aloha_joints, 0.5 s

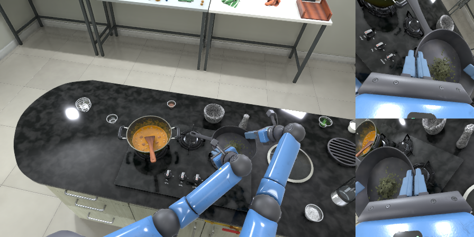R joints 19 65 42 42 -95 131, 783 -304 1094, 36 59 -73, 67 -70 -24, 8. L joints -46 58 59 -42 -99 -100, 652 -163 1097, 60 33 -73, 66 -72 23, 8. Torso joints 650. Base. Camera 104 -91 1959, 63 12 -77, 20 -98 1
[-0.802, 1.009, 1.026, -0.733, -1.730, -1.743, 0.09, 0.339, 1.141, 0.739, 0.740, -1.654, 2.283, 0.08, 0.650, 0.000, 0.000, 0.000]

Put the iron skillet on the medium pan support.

[-0.733, 0.933, 1.041, -0.630, -1.518, -1.906, 0.00, 0.342, 0.992, 0.926, 0.664, -1.536, 2.465, 0.00, 0.650, 0.000, 0.000, -0.001]
